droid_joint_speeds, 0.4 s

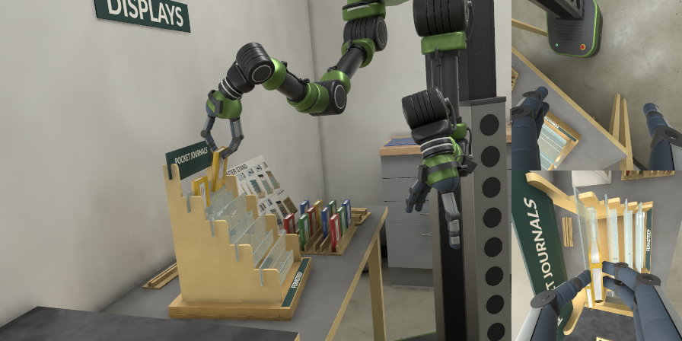R joints -42 54 60 -50 -92 -124, 666 149 378, 16 -17 -97, -87 45 -23, 9, tips 0 -13 145, 12 13 146, -12 12 147. L joints 49 -6 129 -16 -103 -145, 281 463 206, 0 -26 -97, 0 97 -26, 126, tips 0 75 145, 12 -74 147, -12 -74 147. Torso joints 662. Base. Camera 793 1304 504, -18 -97 -16, -97 20 -11

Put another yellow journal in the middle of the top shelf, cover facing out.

[0.05, -0.05, -0.05, 0.04, 0.14, 0.04, 1.00, 0.000, 0.000, 0.000, 0.000, 0.000, 0.000, 0.000, 0.000, 0.000, 0.00, 0.00, 0.00, 0.00, 0.00, 0.00, 0.00, 0.000, 0.000, 0.000, 0.000, 0.000, 0.000, 0.000, 0.000, 0.000, 0.000, 0.000, 0.000, 0.000]
